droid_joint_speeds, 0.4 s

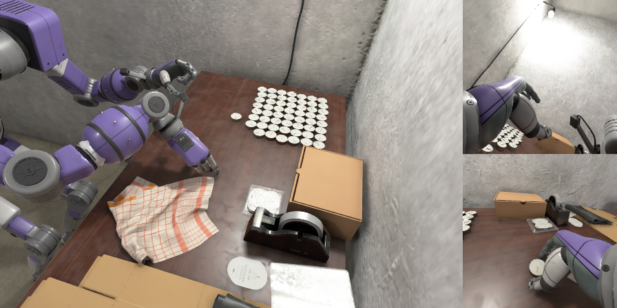R joints 106 -1 -71 73 21 -87 109, 669 108 14, 25 34 -91, 80 -60 0, 33, tips 16 14 124, 15 80 125, 7 44 69, -10 41 60. L joints 30 31 12 129 27 -12 63, 550 250 171, 78 -62 -9, -52 -56 -65, 38, tips 15 -11 125, 15 -83 125, 6 -44 74, -10 -40 66. Torso joints 232. Camera 868 -444 607, -17 71 -68, 96 28 4

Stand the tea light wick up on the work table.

[0.04, 0.05, 0.05, 0.18, -0.01, -0.12, 0.02, 0.51, -0.002, -0.020, 0.000, 0.000, 0.005, 0.002, 0.000, -0.004, 0.011, 0.000, -0.001, 0.012, 0.00, 0.00, 0.00, 0.01, 0.00, 0.00, 0.00, 0.61, 0.000, 0.000, 0.000, 0.000, 0.000, 0.000, 0.000, 0.000, 0.000, 0.000, 0.000, 0.000, 0.000]
